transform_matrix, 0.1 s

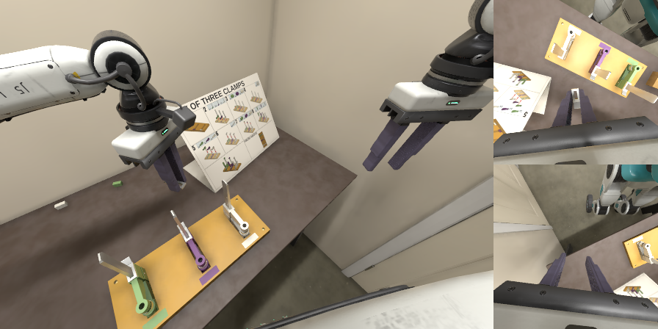R 339 -370 1068, 0 0 -100, 15 99 0, 50. L 436 89 1010, 0 1 -100, -87 48 1, 17. Base. Camera 149 -18 1336, 68 -16 -72, -22 -97 0
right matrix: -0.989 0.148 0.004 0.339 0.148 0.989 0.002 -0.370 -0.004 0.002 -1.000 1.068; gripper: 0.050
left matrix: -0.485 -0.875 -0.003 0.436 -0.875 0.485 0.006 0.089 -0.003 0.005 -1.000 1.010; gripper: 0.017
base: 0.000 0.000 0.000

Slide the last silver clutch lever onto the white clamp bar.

right matrix: -0.989 0.148 0.004 0.339 0.148 0.989 0.003 -0.370 -0.004 0.003 -1.000 1.068
left matrix: -0.707 -0.707 -0.005 0.423 -0.707 0.707 -0.002 0.035 0.005 0.002 -1.000 1.033; gripper: 0.000
